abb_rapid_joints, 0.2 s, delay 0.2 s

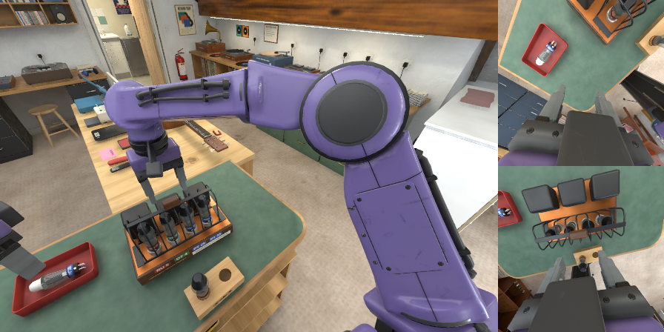R joints 142 0 43 74 2 -92 61, 518 -7 294, 0 0 -100, 16 -99 0, 64. L joints 110 60 91 106 -26 -133 48, 466 264 277, 0 0 -100, -75 -66 0, 58. Torso joints 780. Base. Camera 128 -36 647, 70 -34 -63, -43 -90 0
T_ROB_R: MoveAbsJ [142.2,-0.5,43.1,74.3,2.2,-92.1,60.8], vmax, fine, tool0;
T_ROB_R: g_MoveTo 63.5;
T_ROB_L: MoveAbsJ [109.7,60.1,91.3,106.1,-26.4,-132.6,48.1], vmax, fine, tool0;
T_ROB_L: g_MoveTo 58.2;
Set_torso [779.7];
Set_base [0.0,0.0,0.0];

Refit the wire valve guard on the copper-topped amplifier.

T_ROB_R: MoveAbsJ [148.2,3.1,45.1,82.3,3.0,-92.5,63.6], vmax, fine, tool0;
T_ROB_L: MoveAbsJ [109.5,60.1,91.4,106.0,-26.7,-132.5,47.9], vmax, fine, tool0;
Set_base [0.1,0.0,0.0];
